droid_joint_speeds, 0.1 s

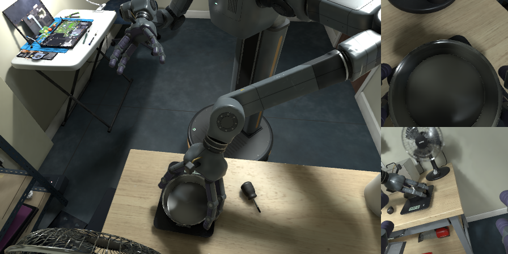R joints 3 32 -11 131 -120 50 -89, 558 16 1090, 61 74 -28, 67 -67 -32, 151, tips 22 -87 176, 22 87 176, -22 87 176, -22 -87 176. L joints -40 102 19 116 58 -45 150, 682 468 934, 55 10 -83, 17 -98 0, 150, tips 23 85 177, 22 -84 176, -22 -80 177, -22 82 176. Torso joints 635. Camera 832 707 1586, -37 -53 -77, -79 61 -3

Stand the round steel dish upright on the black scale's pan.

[0.75, -0.40, -0.67, -0.32, -0.64, 0.61, 0.36, 0.00, 0.000, 0.000, 0.000, 0.000, 0.000, 0.000, 0.000, 0.000, 0.000, 0.000, 0.000, 0.000, 0.41, -0.35, 0.02, 0.20, 0.11, -0.48, -0.28, 0.00, -0.005, 0.007, -0.009, 0.000, 0.000, 0.000, 0.000, 0.000, 0.000, 0.000, 0.000, 0.000, -0.007]
